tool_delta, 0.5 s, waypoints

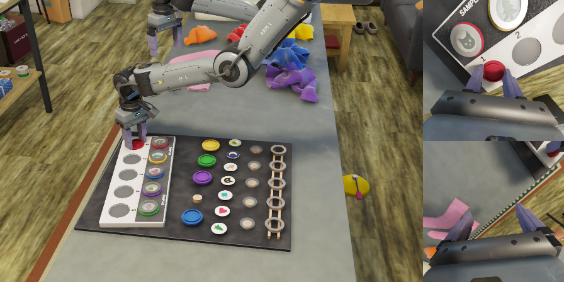R -156 622 1484, 0 100 0, -69 0 -73, 94. L -242 821 1229, 0 100 0, -71 0 -70, 43. Base. Camera 859, 0 56 83, 100 1 0

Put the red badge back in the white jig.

R500500500 L500500500500500500515 B500500500
